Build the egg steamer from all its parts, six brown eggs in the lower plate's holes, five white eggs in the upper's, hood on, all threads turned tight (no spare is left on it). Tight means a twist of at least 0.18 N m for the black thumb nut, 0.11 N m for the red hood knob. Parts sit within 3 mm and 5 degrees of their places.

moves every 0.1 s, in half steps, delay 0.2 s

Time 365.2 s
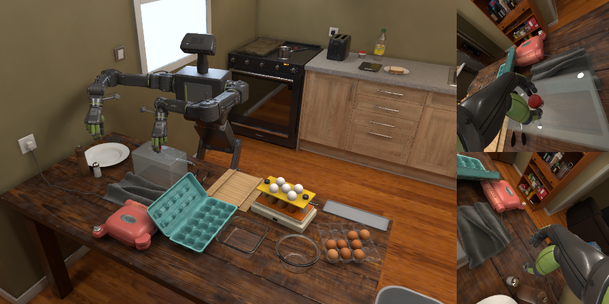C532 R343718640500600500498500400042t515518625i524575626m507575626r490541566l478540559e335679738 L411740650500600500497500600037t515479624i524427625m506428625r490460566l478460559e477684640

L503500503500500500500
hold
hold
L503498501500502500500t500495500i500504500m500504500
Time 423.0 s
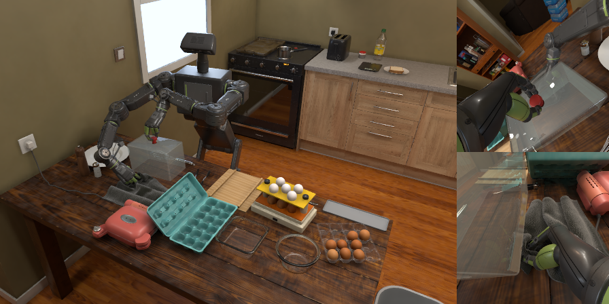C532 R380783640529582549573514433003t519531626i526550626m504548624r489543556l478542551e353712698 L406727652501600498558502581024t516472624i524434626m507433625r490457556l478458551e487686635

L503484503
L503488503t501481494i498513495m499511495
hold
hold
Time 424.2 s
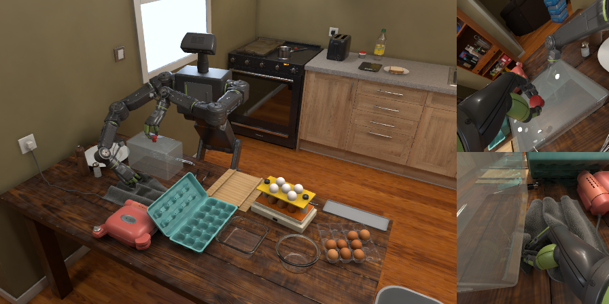C532 R379783640530583548571514431003t519531626i526550626m504548624r489543556l478542551e352711700 L407725653500600498559502581024t515473624i523435625m506434625r490457556l478458551e487685635

R477500506496528512500 L513508513
R475500507494530513500 L515508514503500501500
R474498509494534515500 L515508514503500501500
R474498509494536515500 L515508514
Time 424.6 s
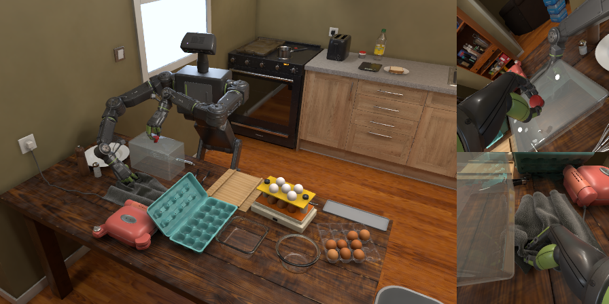C532 R373783641531587538552517417003t518532626i526550626m504548624r489543556l478542551e345707708 L409728656499600500558501581024t515473624i523435625m506434625r490457556l478458551e488687635

R471498508494536515500 L511504509502500499500
R473498507494532515500 L506500506i499511497m500510497
R477498506494530515500e485474524
R479498505496528512500 L503496503
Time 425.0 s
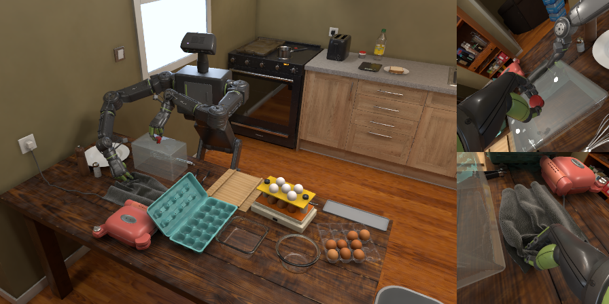C532 R368783642530591528531518407003t517532626i526550626m503549624r489543556l478542551e340703718 L411730657500600501558500581024t515473624i523435625m506434625r490457556l478458551e489689634

R483498506497522510500
R491498505498516507500
R497498503
hold
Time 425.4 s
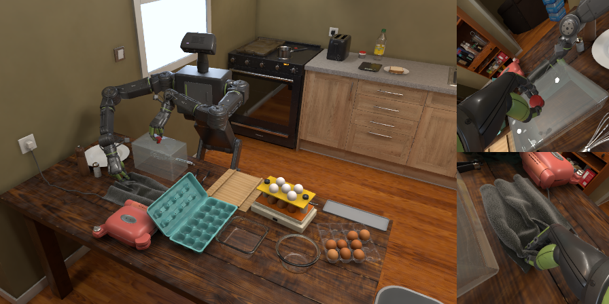C532 R364783642528594520513517402003t516532626i526550626m503550625r489543556l478542551e338698722 L411730658500600501559500581023t515473624i524435625m506434625r490457556l478458551e489689634

hold
hold
Rt502529489i494487495 L503502501
Rt501520493i496495498m502497497r500499502l500499501 L503508501
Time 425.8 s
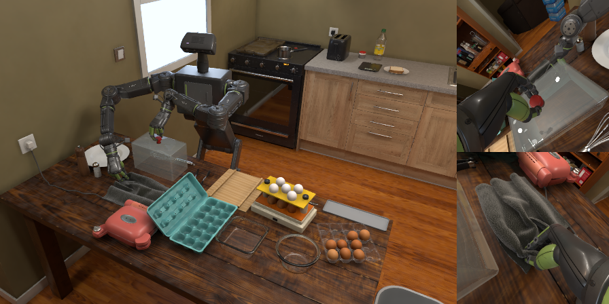C532 R364783642528594520512517402003t516532626i526550626m503550625r489543556l478542551e338698722 L411730658500600501559500581023t515473624i524435625m506434625r490457556l478458551e489689634

Rt500503497i498508500m502510500r501498506l501498505 L501516502
Rt499491499i499519501m502521501r500498509l501499506 L501522504498500501500e498504501
Rt499488499i499519499m502521501r500499507l501498507 L501522504497500499500
Rt499486500i498519497m502520501 L501520504
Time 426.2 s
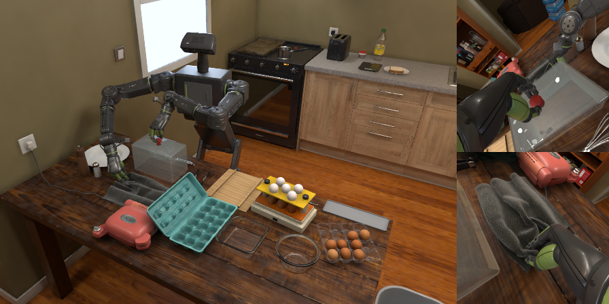C532 R364783643528594520512517402017t515529624i525562627m505560624r490541562l478540556e338698722 L411735658500600500559500581023t515473624i524435625m506434625r490457556l478458551e489690634

R501496502t500494500i499508498m502516501r500500502 L501518502t500480494m500510496
R501496502t500499500i500502500m501513501r500500502l500500501 L503514501498500501500
R501492502m500510502 L503508501
R498484501t500504500i500502501 L501504502
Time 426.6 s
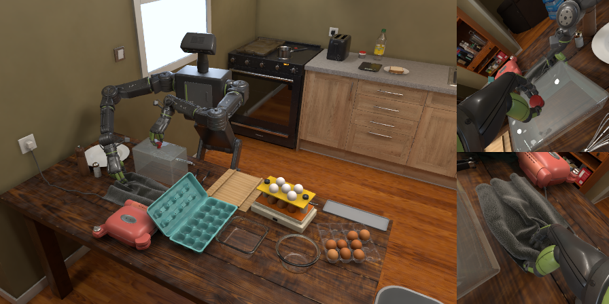C532 R363783643528594520512517402039t515520624i523574625m507575624r490540565l478539559e338698722 L410739658500600499559500581023t514473624i524435625m506434625r490457556l478458551e488693635

R492472503t501509499i499500500m499498501r500500499 L503500501
R486460503t501515497i499497499m499491499r500500497l501500497
R482452502t502520495i499492498m499487497
R482448504t499493501i501499500m500496500r500500501l501500501
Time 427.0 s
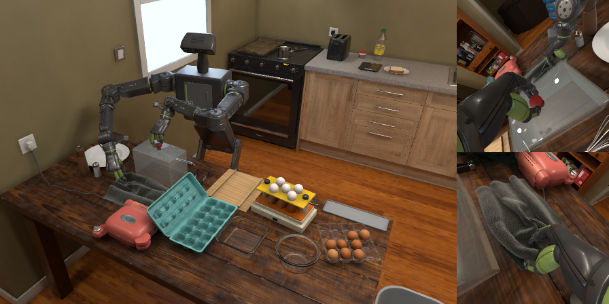C532 R361778643528594520512517402032t516528623i523573625m507576625r490540565l478539559e337696724 L410740658500600499559501581023t514473624i524435625m506434625r490457556l478458551e488693635

R482446504i501502501l500500502 Lt503480494
R484450503t499484503
R490464501l500500501e498486507 L503498501
R496476499e499488498
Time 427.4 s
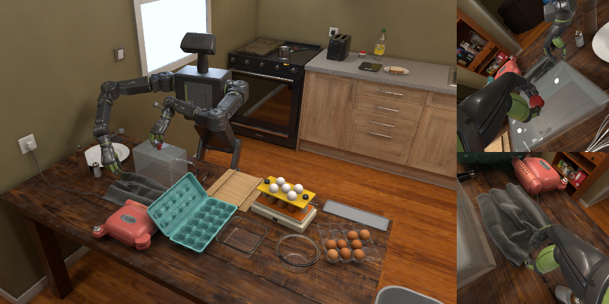C532 R357768643528594520512517402034t515523624i524572625m506572625r490540566l479539559e336693728 L410740658500600499559501581023t514473624i524435625m506434625r490457556l478458551e488693635

hold
hold
R503496501
hold
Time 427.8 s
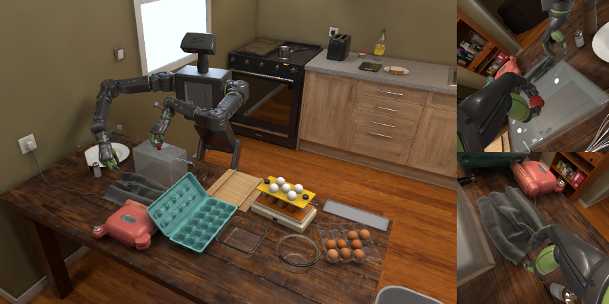C532 R356765643528594520512517402036t515521624i524572625m506572625r490541566l479539560e336691728 L410740658500600499559501581023t514473624i524435625m506434625r490457556l478458551e488693635

R503494501 L503500501t502484496i498508498m500508497
R503486501 Lt501495499i499503499m500503499
R500474500 Lt500501500i500499500m500499500
R497454499 Lt500503500i500497500m500497500
R496434499 Lt500505500i500495500m500495500
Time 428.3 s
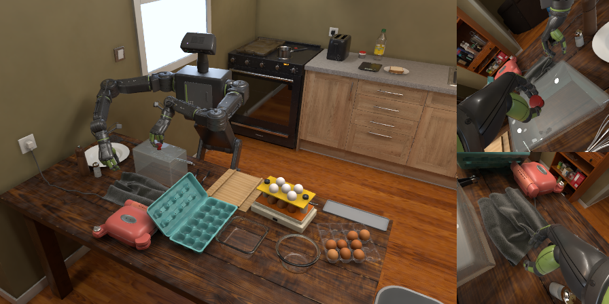C532 R356762643528594520512517402036t515521624i524572625m506572625r490541566l479539560e336690728 L410740658500600499559501581025t514475624i524435625m506433625r490457556l478458551e488693635

R493422498499500503500 Lt501506500i500492500m500493500r500502503l501501504
R489418499496502506500 L503500501t501504500i500494500m500495500r500501503l500501503
R484418501493504511500 L503502501m500498500r500502506l501502506
R479420505491506516500e498472524 L503502501t501500500l500501503
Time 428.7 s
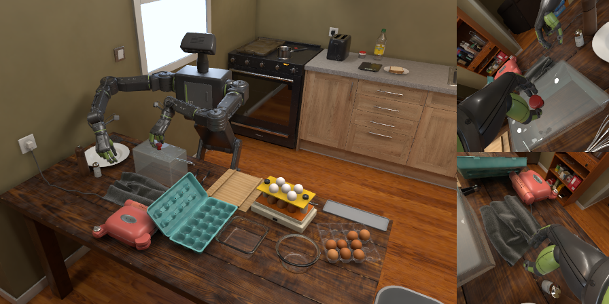C532 R354747642526595518511516402036t515521624i524572625m506572625r490541566l479539560e335686731 L410740658500600499559501581038t514480624i524427625m506427625r490458558l478459553e488693635

R475424508486508522500e498472530 L503502501502500499500
R471424508485510524500 L501502502t500499500r500500502l500500502
R471428508485510524500 Lr500500502
R475434507486508522500 Lr500500502
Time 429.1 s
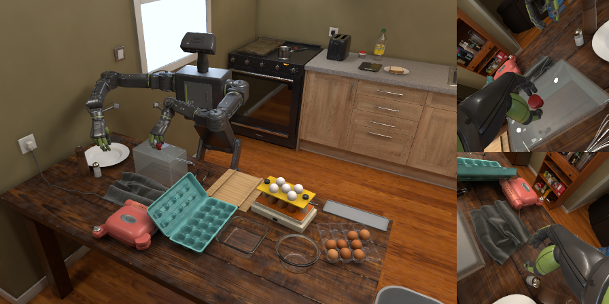C532 R347731643513599508503508400036t515521624i524572625m506572625r490541566l479539560e334681738 L410741658501600500559500581038t515480624i524426625m506427625r490459563l478460556e488694635

R483450506491506516500 Lr500500502l501500502
R491468503493504511500
R496484501
Lr500501501
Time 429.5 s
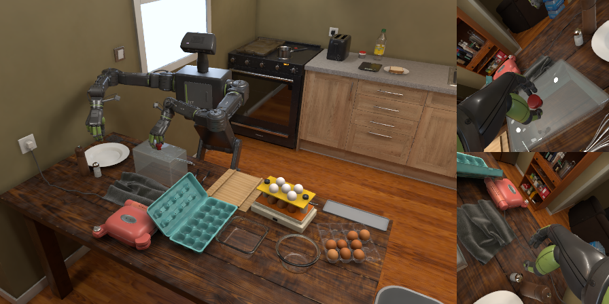C532 R342720644500600500498500400036t515521624i524572625m506572625r490541566l479539560e334679743 L410741658501600500559500581038t515480624i524426625m506427625r490459565l479461559e488694635

hold
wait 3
R505498502
hold
hold
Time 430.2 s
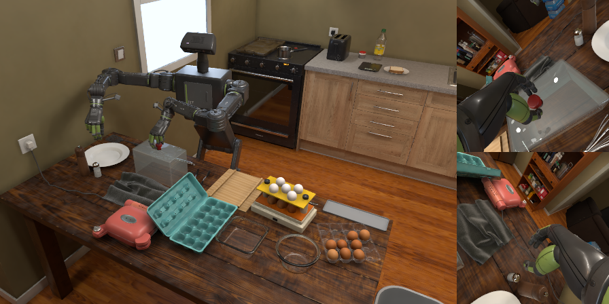C532 R342720644500600499498499400036t515521624i524572625m506572625r490541566l479539560e334679743 L410741658501600500559500581038t515480624i524426625m506427625r490460566l479461559e488694635

hold
L504498499t500495500i500505500m500505500
hold
Li500505500m500505500
Lt500501500i500505500m500505500
Li500505500m500505500
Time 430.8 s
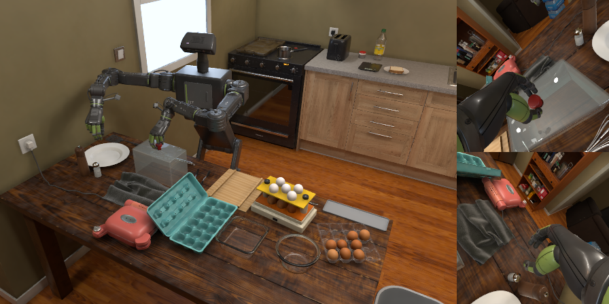C532 R342720644500600499498499400036t515521624i524572625m506572625r490541566l479539560e334679743 L410741658501600500559500581031t515477624i524431625m506431625r490460566l479461559e488694635

Li500505500m501500500
L503498501t500496499i500501499m500502499
R503496503 Lt501488498i499504499m500505498r500499498l500500499
Lt501484496i499506498m499508497r500500497l500500497
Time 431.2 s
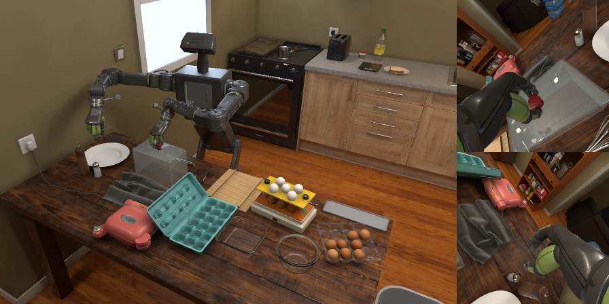C532 R342720644500600499498499400036t515521624i524572625m506572625r490541566l479539560e334679743 L410741658501600500559500581029t515478624i524435626m507433626r490460566l479461559e488694635

Lt501485497l501500497
Li499507498r500500497
Lr500500497l501499498
Ll500500498
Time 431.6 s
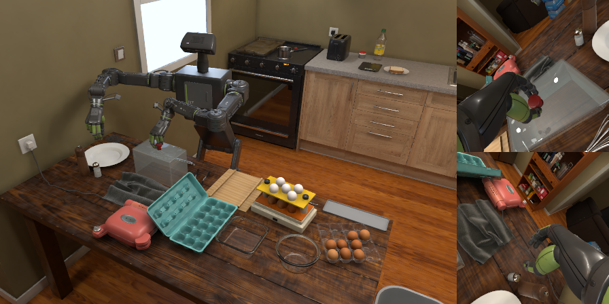C532 R342720644500600499498499400036t515521624i524572625m506572625r490541566l479539560e334679743 L410741658501600500559500581026t515475624i524435625m506434625r490460563l479461557e488694635

Lr500500497l500500498
Ll500500498
hold
Lr500499497l500499498
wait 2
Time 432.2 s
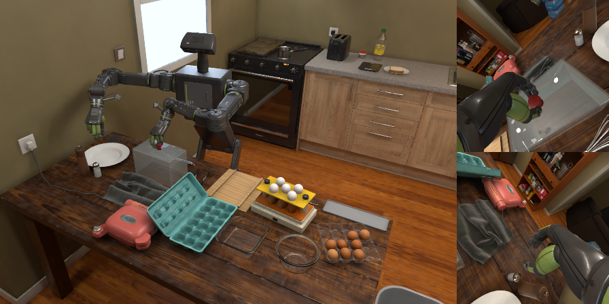C532 R342720644500600499498499400036t515521624i524572625m506572625r490541566l479539560e334679743 L410741658501600500559500581026t515475624i524435625m506434625r490460559l479460553e488694635

L503486501r499499499l500499499
L503468501
L503442501t501485496i499507498m500508497r500499499l500499499
L503418501t501483496i499508498m500509497r500498499
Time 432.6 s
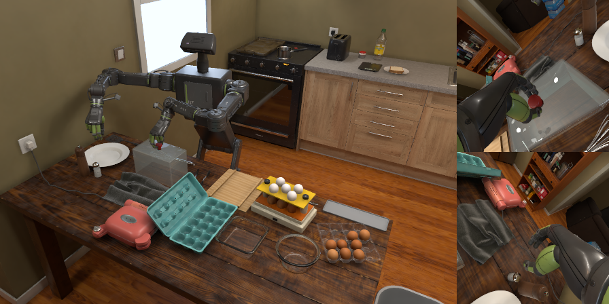C532 R342720644500600499498499400036t515521624i524572625m506572625r490541566l479539560e334679743 L410740658501600500559499581026t515475624i524435625m506434625r490459557l478459552e488693635

L503406503t501481495i498509497m500510496
L503406503i498510497e495428504
L503406501e502408506
L504406499e508404510
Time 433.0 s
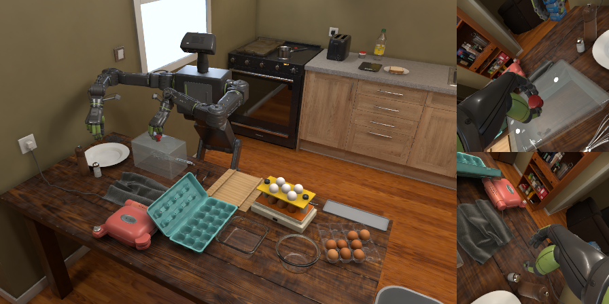C532 R342720644500600499498499400036t515521624i524572625m506572625r490541566l479539560e334679743 L410724658501600500559500581025t515475624i524435625m506434625r490457556l478458551e488682635

L511404496e514420510
L522406490e529426509
L547418477e556434502
L570432465e578456492
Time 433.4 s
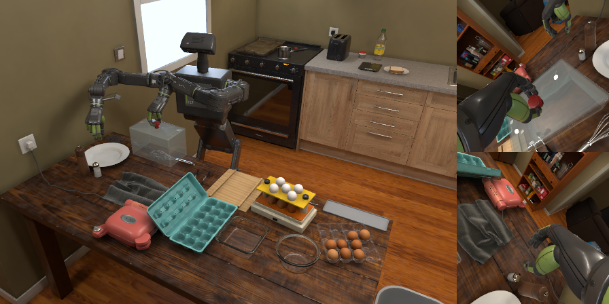C532 R342720644500600499498499400036t515521624i524572625m506572625r490541566l479539560e334679743 L411704657501600500559500581025t515475624i524435625m506434625r490457556l478458551e492663637

L589456457500502500500
L597480451
L599494449
L599494449500502500500
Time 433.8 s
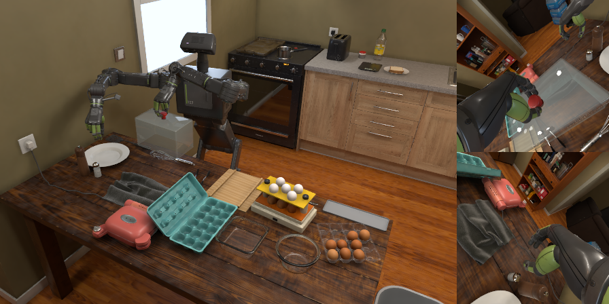C532 R342720644500600499498499400036t515521624i524572625m506572625r490541566l479539560e334679743 L427692649500600500559500581025t515475624i524435625m506434625r490457556l478458551e512660634

L599494451
L598494453e610524511
L597494451e606522520
L599494451499502498500
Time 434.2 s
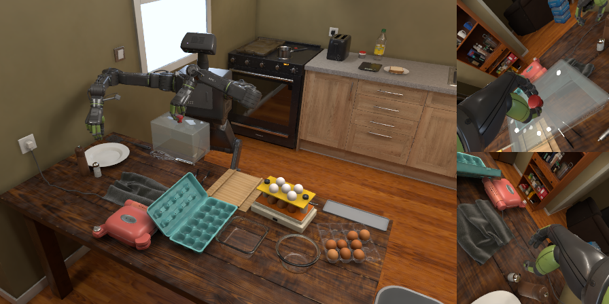C532 R342720644500600499498499400036t515521624i524572625m506572625r490541566l479539560e334679743 L448692638500600500560500580025t515475624i524435625m506434625r490457556l478458551e536666634

L599496451
L597496451500502500500
L597494450
L599494451
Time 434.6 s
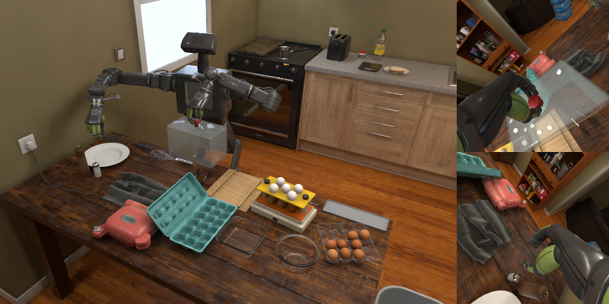C532 R342720644500600499498499400036t515521624i524572625m506572625r490541566l479539560e334679743 L469692627500600500561500579025t515475624i524435625m506434625r490457556l478458551e558673641

L597494451499502498500
L597494451
L597494450500502500500
L597494450
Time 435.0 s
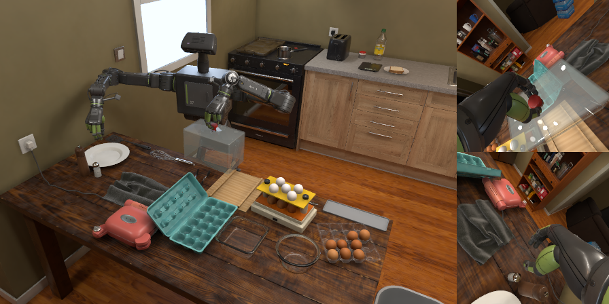C532 R342720644500600499498499400036t515521624i524572625m506572625r490541566l479539560e334679743 L490692616501600500562500579025t515475624i524435625m506434625r490457556l478458551e573678652

L596494452
L596494452499502498500
L596494452
L597494451
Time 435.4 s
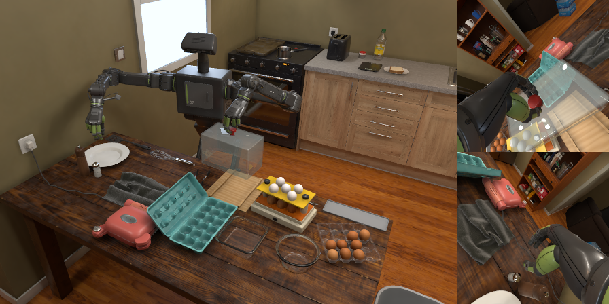C532 R342720644500600499498499400036t515521624i524572625m506572625r490541566l479539560e334679743 L511691605500600500562500578025t515475624i524435625m506434625r490457556l478458551e581681661

L597494451498502501500
L596494452
L596494452500502500500
L596494452
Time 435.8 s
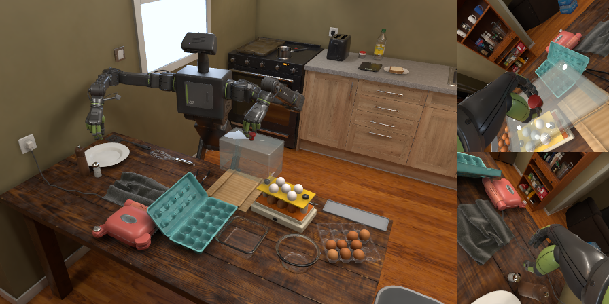C532 R342720644500600499498499400036t515521624i524572625m506572625r490541566l479539560e334679743 L535691593500600500564500577025t515475624i524435625m506434625r490457556l478458551e584682665

L593492451499502498500e486490484
L591492452
L587498457
L572506464
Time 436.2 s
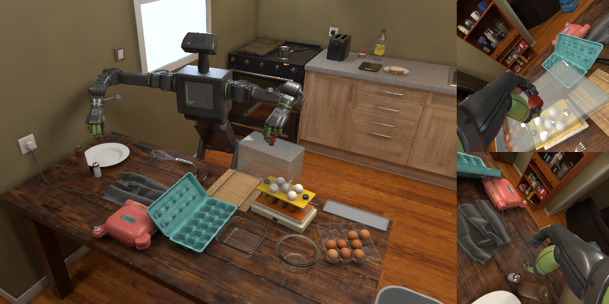C532 R342720644500600499498499400036t515521624i524572625m506572625r490541566l479539560e334680743 L554691583500600501565500576025t515475624i524435625m506434625r490457556l478458551e581681662

L543514479497502499500
L516518492
hold
L498498505
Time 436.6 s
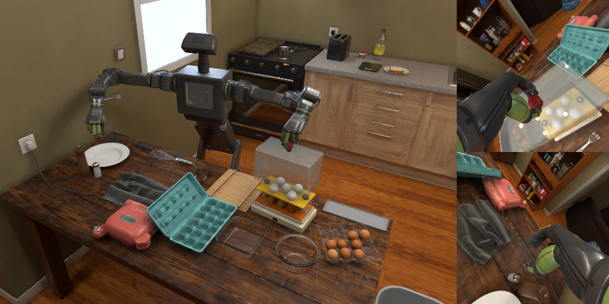C532 R343720644500600499498499400036t515521624i524572625m506572625r490541566l479539560e334680743 L567695577500600500565500576025t515475624i524435625m506434625r490457556l478458551e579681659

hold
hold
Lt501480495i499509498m500510497
hold
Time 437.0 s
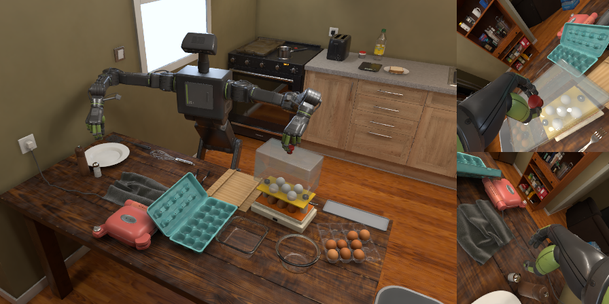C532 R342720644500600499498499400036t515521624i524572625m506572625r490541566l479539560e334680743 L567696577501600500565500576025t515475624i524435625m506434625r490457556l478458551e579681659

L495494504
L493492505
hold
hold
